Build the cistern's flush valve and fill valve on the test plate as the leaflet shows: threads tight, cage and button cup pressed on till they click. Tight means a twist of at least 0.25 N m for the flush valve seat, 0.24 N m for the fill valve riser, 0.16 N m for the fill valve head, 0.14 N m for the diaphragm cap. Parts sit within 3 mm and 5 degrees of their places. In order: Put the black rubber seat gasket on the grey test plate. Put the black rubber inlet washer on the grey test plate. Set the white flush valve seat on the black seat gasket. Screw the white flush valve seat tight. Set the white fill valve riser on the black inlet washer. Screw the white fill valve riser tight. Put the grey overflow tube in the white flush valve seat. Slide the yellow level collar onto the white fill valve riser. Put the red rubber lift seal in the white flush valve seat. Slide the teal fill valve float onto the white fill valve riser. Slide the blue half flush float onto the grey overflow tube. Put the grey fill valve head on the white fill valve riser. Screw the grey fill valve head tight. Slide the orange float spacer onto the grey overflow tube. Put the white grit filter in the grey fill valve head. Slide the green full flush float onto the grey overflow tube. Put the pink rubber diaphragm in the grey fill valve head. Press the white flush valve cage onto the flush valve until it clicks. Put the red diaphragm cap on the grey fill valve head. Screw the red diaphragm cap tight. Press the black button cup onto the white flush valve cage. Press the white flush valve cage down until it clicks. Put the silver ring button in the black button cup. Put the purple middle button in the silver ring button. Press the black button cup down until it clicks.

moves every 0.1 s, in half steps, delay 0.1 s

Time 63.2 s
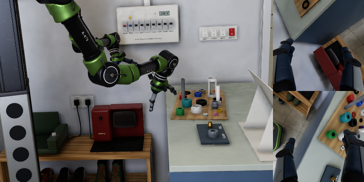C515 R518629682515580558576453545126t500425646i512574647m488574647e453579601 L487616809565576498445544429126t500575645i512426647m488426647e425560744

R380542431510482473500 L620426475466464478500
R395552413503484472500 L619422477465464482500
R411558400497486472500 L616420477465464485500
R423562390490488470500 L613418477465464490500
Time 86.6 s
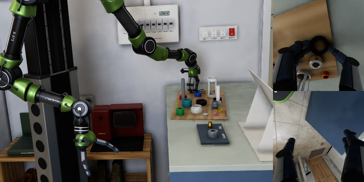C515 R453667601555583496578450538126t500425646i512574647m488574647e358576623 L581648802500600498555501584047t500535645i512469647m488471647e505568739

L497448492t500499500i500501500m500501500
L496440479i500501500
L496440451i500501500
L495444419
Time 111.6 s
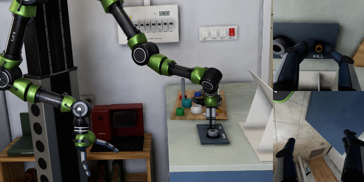C515 R452667600555583496578450538126t500425646i512574647m488574647e358576623 L575647642500600500516500599024t500523646i512481647m488482647e505568674

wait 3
Lt500499500i500501500m500500499
Lt500501500i500501500m500501500
Lt500502500i500498500m500498500
Lt500503500i500497500m500497500
Lt500504500i500495500m500495500
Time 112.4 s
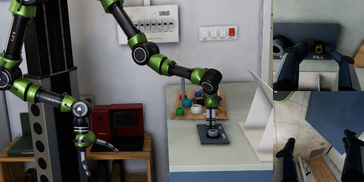C515 R452667600555583496578450538126t500425646i512574647m488574647e358576623 L575648642500600500516500599027t500525646i512480647m488481646e505568674

Lt500508500i500489500m500490500
Lt500517499i500479499m500483500
Lt500525498i500472498m500479500
Lt500515499i500474497m500484500
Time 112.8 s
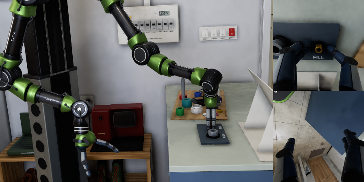C515 R452667600555583496578450538126t500425646i512574647m488574647e358576623 L575648642500600500516500599059t500540645i512462647m488466647e505568674

Lt500505500i500490499
Li500501501
Lt500497501i500506502
Li500505501
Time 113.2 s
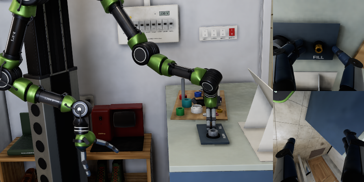C515 R452667600555583496578450538126t500425646i512574647m488574647e358576623 L575648642500600500516500599072t500545645i512454647m488457647e505568674

Lt500499500
L499490501
L499476501i500501500
L497458508
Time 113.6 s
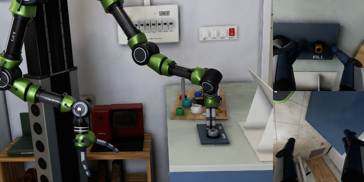C515 R452667600555583496578450538126t500425646i512574647m488574647e358576623 L575646642500600500516500599071t500544645i512456647m488457646e505568674

L496440524
L493430550500504500500
L492428579500508500500
L489434605500510500500
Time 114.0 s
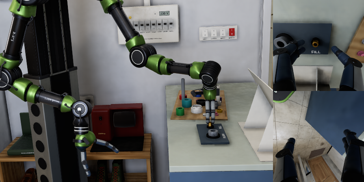C515 R452667600555583496578450538126t500425646i512574647m488574647e358576623 L574636650500600500518500598071t500545645i512456647m488457646e500572680

L488442620500514500500
L488450629500516500500
L488460634501516499500
L488470637503516500500
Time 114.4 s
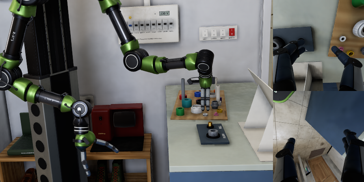C515 R452667600555583496578450538126t500425646i512574647m488574647e358576623 L573629667500600499525501597071t500545645i512456647m488457646e492578690

L488478637503516500500
L488490637503516500500
L486502636500514500500
L488516626500510500500
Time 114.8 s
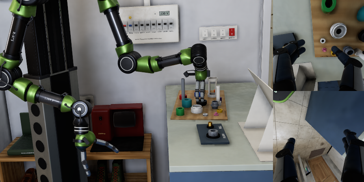C515 R452667600555583496578450538126t500425646i512574647m488574647e358576623 L571627689500600500533500594071t500545645i512456647m488457646e484582699

L488532606
L492544576
L495550545
L497540523
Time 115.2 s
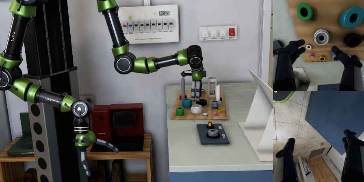C515 R452667600555583496578450538126t500425646i512574647m488574647e358576623 L570633703500600499536501593071t500545645i512456647m488457646e480583703

L497526508
L497512503501500499500
hold
L497500500
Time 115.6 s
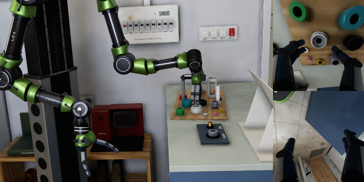C515 R453667600555583496578450538126t500425646i512574647m488574647e358576623 L570636704500600500536500593071t500545645i512456647m488457646e479583703

hold
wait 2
L496510501
L493524504
L493540504
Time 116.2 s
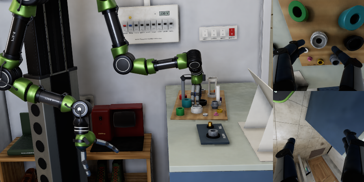C515 R453667600555583496578450538126t500425646i512574647m488574647e358576623 L570638704500600500536500593071t500545645i512456647m488457646e479583703

L494550506
L496550504
L497544503
L497530500
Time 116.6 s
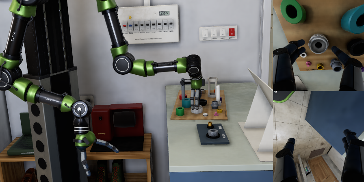C515 R452667600555583496578450538126t500425646i512574647m488574647e358576623 L569644704500600500536500593071t500545645i512456647m488457646e478583703

L497516500
hold
hold
hold
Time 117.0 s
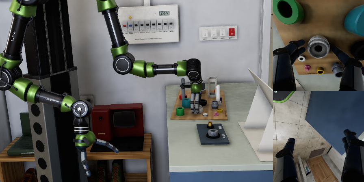C515 R452667600555583496578450538126t500425646i512574647m488574647e358576623 L569647704500600500536500593071t500545645i512456647m488457646e478583703

hold
Lt500495500i500505500m500505500
hold
Lt500495500i500505500m500505500
Lt500495500i500505500m500505500
Lt500495500i500505500m500505500
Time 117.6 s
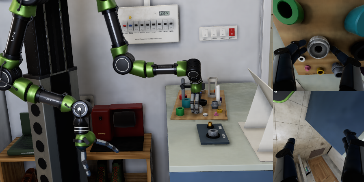C515 R453667600555583496578450538126t500425646i512574647m488574647e358576623 L569648704500600500536500593060t500539645i512461647m488462647e478583703

Lt500495500i500505500m500505500
Lt500495500i500505500m500505500
Lt500501500i500505500m500501500
Lt500496500i500503500m500503500
Lt500492498i500505499m500506499
Lt500487498i500507499m500508499
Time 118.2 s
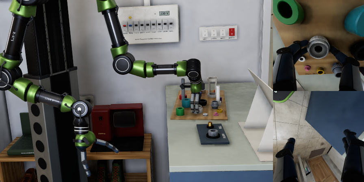C515 R452667600555583496578450538126t500425646i512574647m488574647e358576623 L569647704500600500536500593052t500535645i512465647m488465647e478583703

hold
L499490501t500488498i500509498m500509498
L499474501m500510498
L499456496
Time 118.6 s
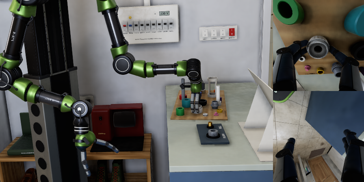C515 R453667600555583496578450538126t500425646i512574647m488574647e358576623 L569646704500600500536500593051t500534645i512466646m488466646e478583703

L500438483
L500432458
L501434425
L501446397
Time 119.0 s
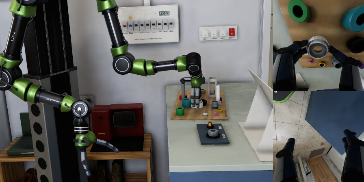C515 R452667600555583496578450538126t500425646i512574647m488574647e358576623 L570636697500600500536500593051t500534645i512466646m488466646e479583702

L499458376
L501470366
L501478360
L499486359
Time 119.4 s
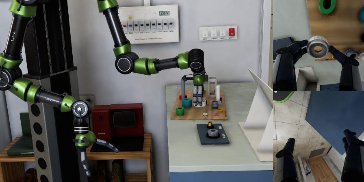C515 R453667600555583496578450538126t500425646i512574647m488574647e358576623 L570632679500600501536499593051t500534645i512466646m488466646e484581696

L499492359
L499496359
L501498357
L501502357
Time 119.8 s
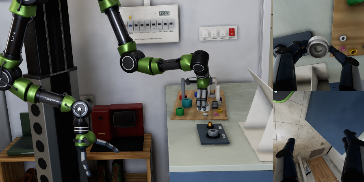C515 R452667600555583496578450538126t500425646i512574647m488574647e358576623 L571631654500600501536499593051t500534645i512466646m488466646e492578687

L501504357
L499506359
L499508359
L499508364
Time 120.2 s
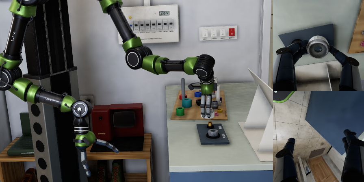C515 R452667600555583496578450538126t500425646i512574647m488574647e358576623 L571633631500600501536499593051t500534645i512466646m488466646e499570673

L499510370
L500510390
L498510414
L497506443
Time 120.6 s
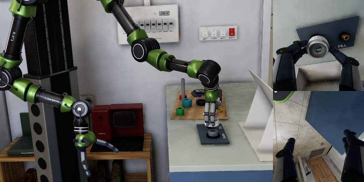C515 R452667600555583496578450538126t500425646i512574647m488574647e358576623 L571634615500600501536499593051t500534645i512466646m488466646e506559659

L497502469
hold
hold
hold
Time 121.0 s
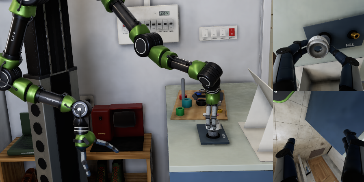C515 R452667600555583496578450538126t500425646i512574647m488574647e358576623 L571635611500600500536500593051t500534645i512466646m488466646e508555656

hold
B501501500
B504507500
B509515500
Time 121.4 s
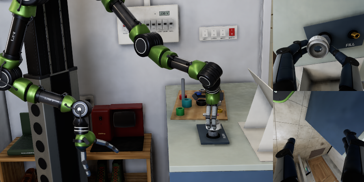C515 R453667600555583496578450538126t500425646i512574647m488574647e359576623 L572635611500600500536500593051t500534645i512466646m488466646e509555656

B512519500
B509514500
hold
hold
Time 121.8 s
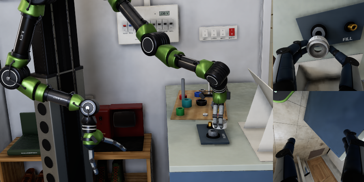C515 R461667604554584496578451538126t500425646i512574647m488574647e365576626 L580636615499600500536500593051t500534645i512466646m488466646e516555659

hold
hold
hold
hold
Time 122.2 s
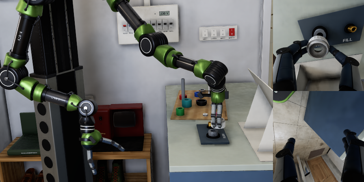C515 R458667603555583496578450538126t500425646i512574647m488574647e365576626 L577634614501600500536500593051t500534645i512466646m488466646e515555659

hold
hold
hold
hold
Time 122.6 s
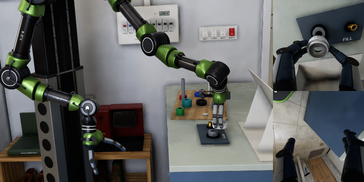C515 R460667603555583496578450538126t500425646i512574647m488574647e365576626 L579635614500600500536500593051t500534645i512466646m488466646e515555659

hold
hold
hold
hold
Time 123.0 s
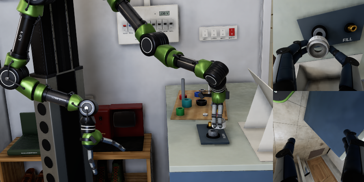C515 R459667603555583496578450538126t500425646i512574647m488574647e365576626 L578635614500600500536500593051t500534645i512466646m488466646e515555659

hold
hold
hold
hold
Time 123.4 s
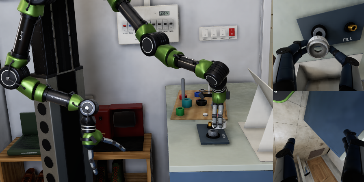C515 R459667603555583496578450538126t500425646i512574647m488574647e365576626 L578635614500600500536500593051t500534645i512466646m488466646e515555659

hold
L483504509
L472510514
L463522517
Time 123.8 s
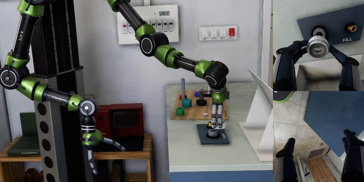C515 R460667603555583496578450538126t500425646i512574647m488574647e365576626 L577636615500600500536500593051t500534645i512466646m488466646e513557660

L466530517
L475534511
L486532509
L493522504
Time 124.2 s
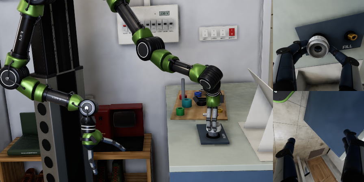C515 R459667603555583496578450538126t500425646i512574647m488574647e365576626 L572641617500600500536500593051t500535645i512466646m488466646e510560662

hold
hold
hold
hold
L497502503500528500500t500487497i500510498m500510498
